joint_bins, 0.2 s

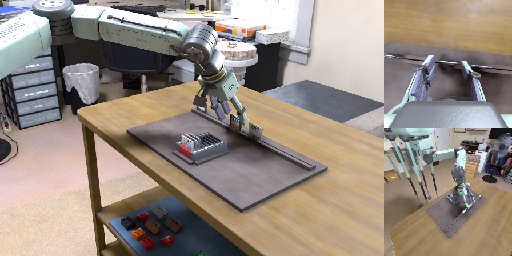R joints -18 103 97 94 -74 -69 -69, 824 -290 65, 50 -11 -86, -21 -98 0, 58. Torso joints 617. Camera -72 -771 491, 75 51 -42, 57 -82 0

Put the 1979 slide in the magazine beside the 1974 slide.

128 128 128 128 128 128 128 91 128
